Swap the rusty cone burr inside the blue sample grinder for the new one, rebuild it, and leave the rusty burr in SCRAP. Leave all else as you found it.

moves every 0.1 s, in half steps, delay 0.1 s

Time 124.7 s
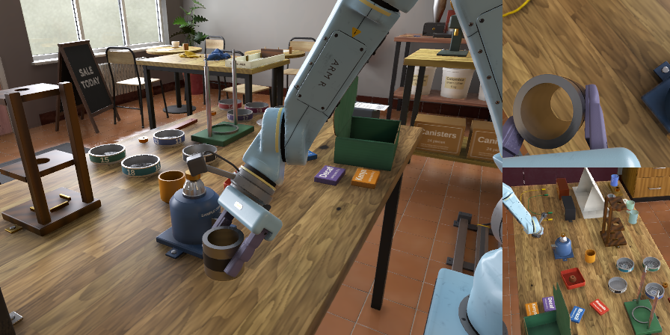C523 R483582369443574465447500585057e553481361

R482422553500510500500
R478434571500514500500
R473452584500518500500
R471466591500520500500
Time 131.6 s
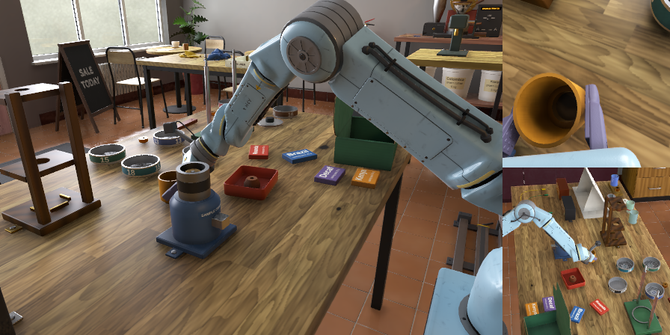C523 R452596450426567495493500600064e524514397

R500498500500502500489
hold
R500500500500500500500
R502500501500500500492
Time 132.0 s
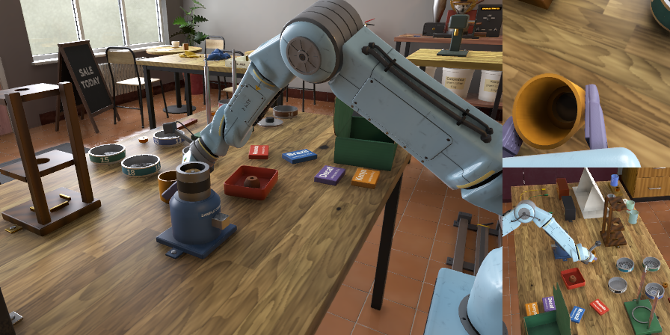C523 R452596450426567495493500600058e524514397

hold
hold
hold
hold
R500480500
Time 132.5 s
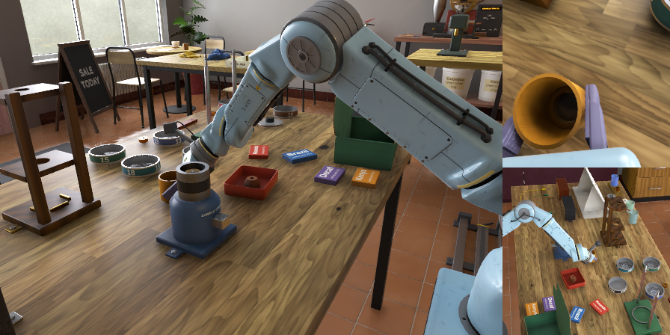C523 R452596450426567495493500600057e524513397

R500456500
R500428500
R501412498
R503402492500498500500
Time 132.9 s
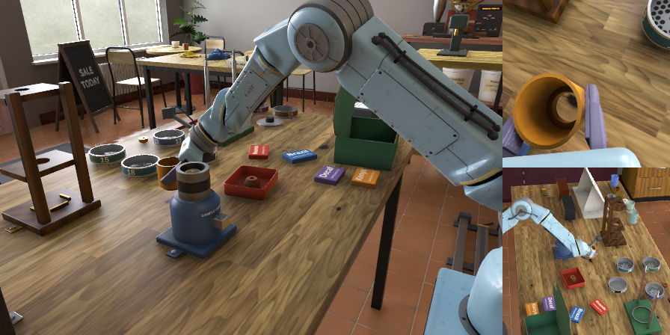C523 R452585450426567495494500600057e527509395

R507404481500496500500
R515414463500494500500
R526426443500492500500
R532444426500490500500
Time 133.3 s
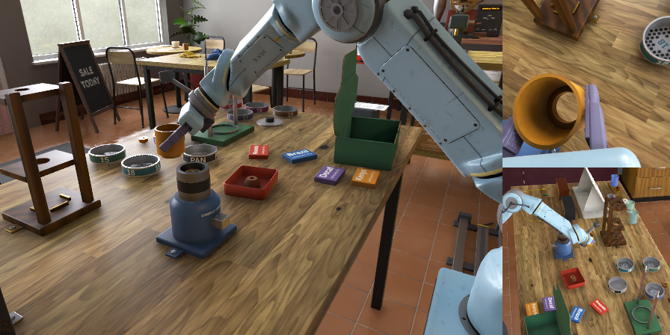C523 R454565444426567493490500600057e534499389

R537460418500490500500
R539472412500488500500
R540478410499488497500
R536488413499488497500
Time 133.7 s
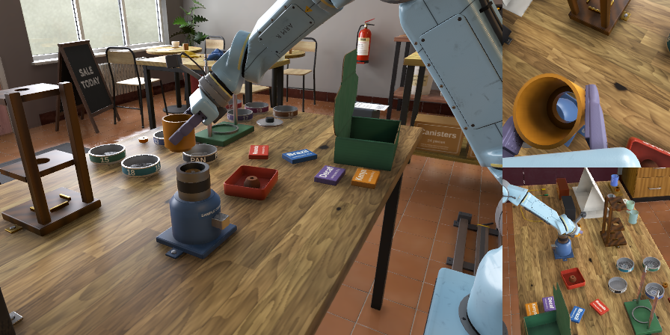C523 R463557426427567487482500598057e546487379

R533498423500490500500
R522510448500492500500
R511520474
R503518492
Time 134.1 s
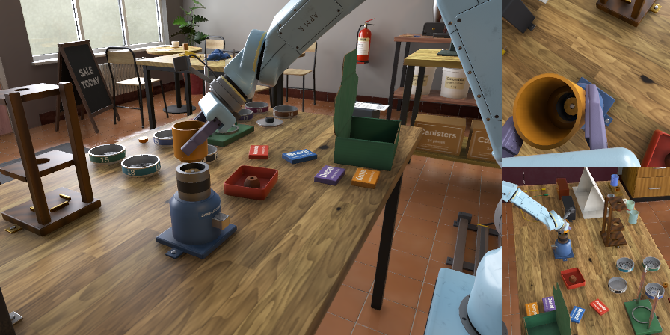C523 R468557412428567482476500597057e555481372

hold
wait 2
R500500500
R500504500
R500508500
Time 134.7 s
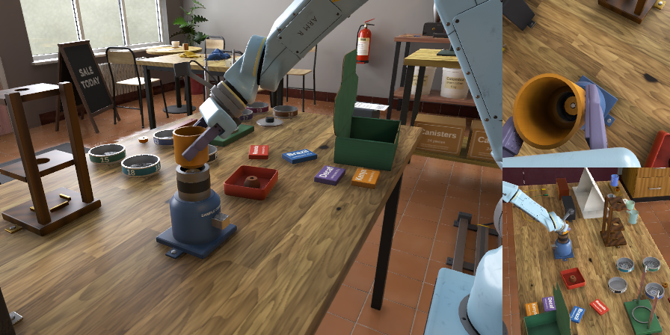C523 R469559412428567482476500597057e554481372

R500510500
R500510500
R500510500
R500512500
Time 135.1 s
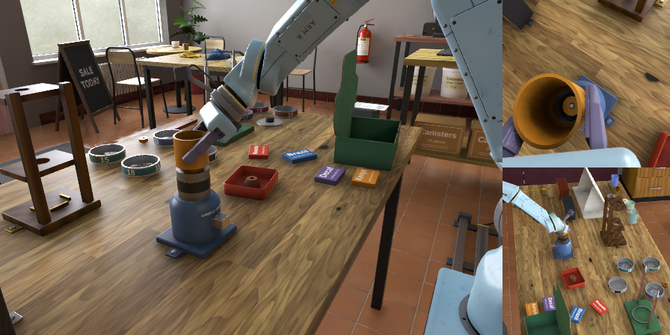C523 R469561411428567482476500597057e553482373

R500508500
hold
hold
R500502500
R500504500e494504494
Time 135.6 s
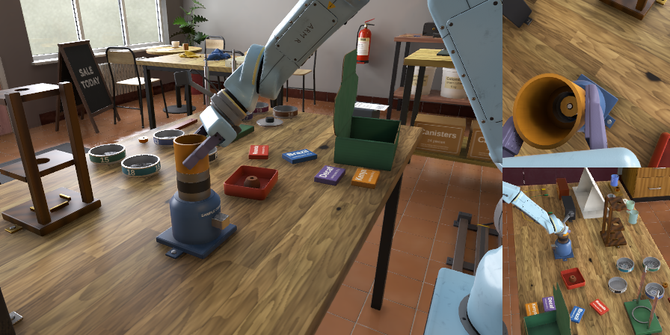C523 R469563412428567482476500597057e552482373

hold
hold
hold
R500500500500500500500
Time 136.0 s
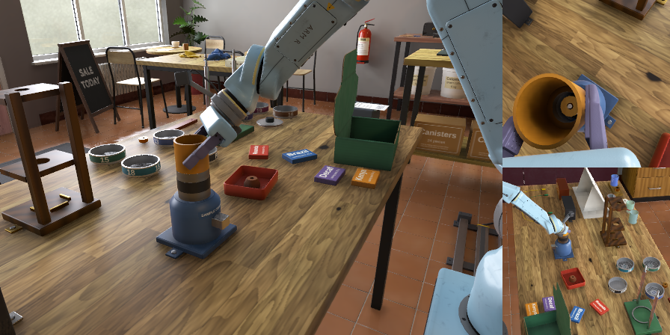C523 R469563411428567482476500597057e552482372

hold
hold
hold
R500500500500500500515
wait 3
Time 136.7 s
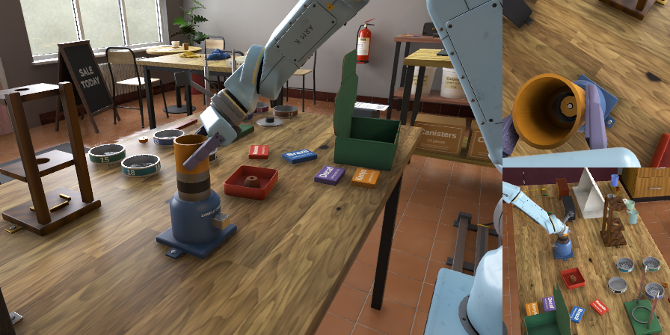C523 R469563411428567482476500597069e552482372

R503496503
R507488511
R519476517
R540460518
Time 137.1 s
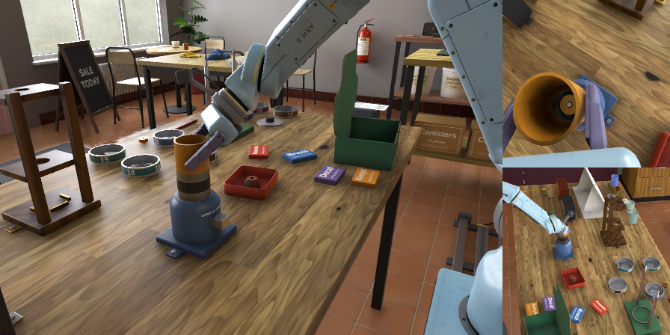C523 R469561412428567482476500597072e553482373

R556446515
R561442515
R554448515
R543460511
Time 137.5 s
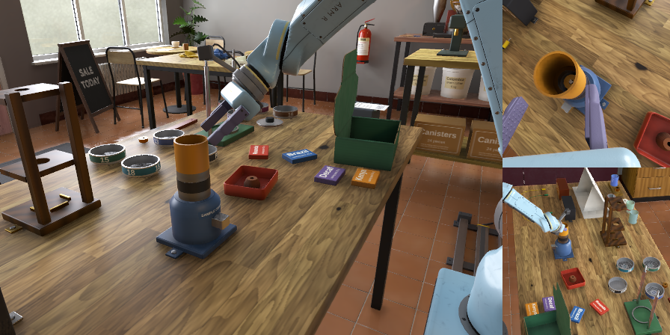C523 R480551416428567482476500597072e564477372

R527476507
hold
R502498501
hold
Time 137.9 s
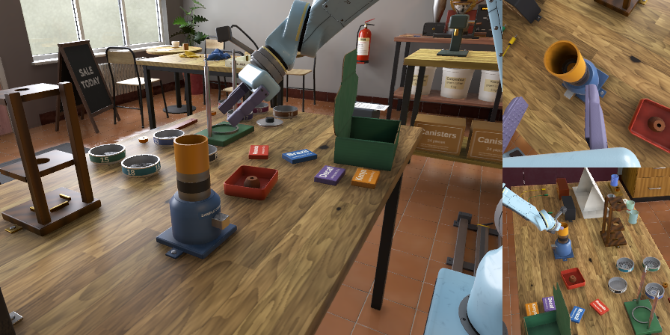C523 R486545418428567482476500597072e570475371

hold
hold
hold
hold
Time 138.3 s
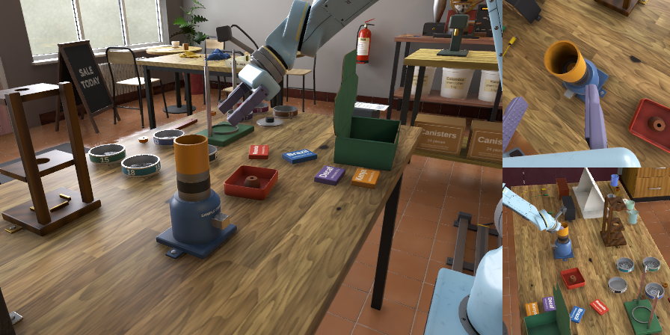C523 R486545418428567482476500597072e570475371

hold
hold
hold
hold
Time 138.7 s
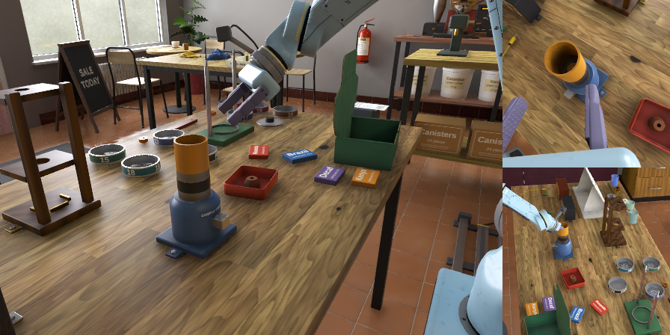C523 R486545418428567482476500597072e570475371

done
